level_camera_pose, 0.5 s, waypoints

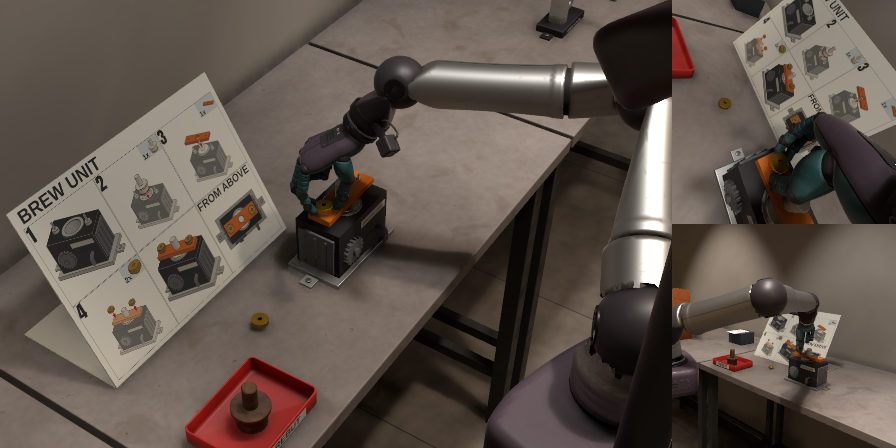R -22 1032 1225, 0 100 0, -100 0 -8, 21, tips 15 28 124, 24 66 125, 6 64 125, -10 40 66, -22 39 60. Base. Camera 1167, 0 66 75, 100 0 0
R494758556500600500400500492021t500500500i500500500m500500500r500500500l500500500 B500500500

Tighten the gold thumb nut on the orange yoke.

R495758555500600499428501569004t502514497i499492498m500495497r500500495l502500495
